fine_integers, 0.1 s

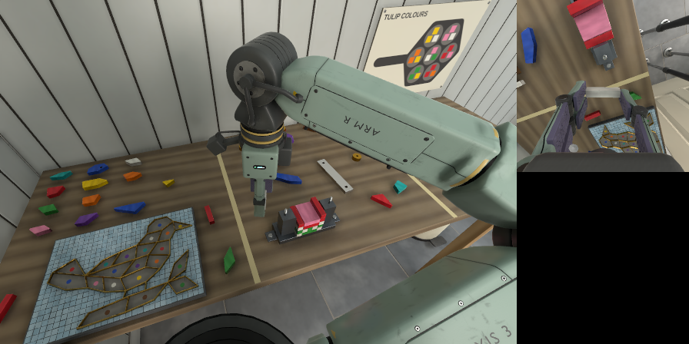R 510 -116 126, 0 1 -100, -93 37 0, 49. Base. Camera 234 -24 486, 67 -21 -71, -30 -95 0
50957,-11575,12592,-17573,25961,34,4883,0,0,0

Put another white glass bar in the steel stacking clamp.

49848,-17097,12792,-20026,24212,-41,4313,-5,-14,-3
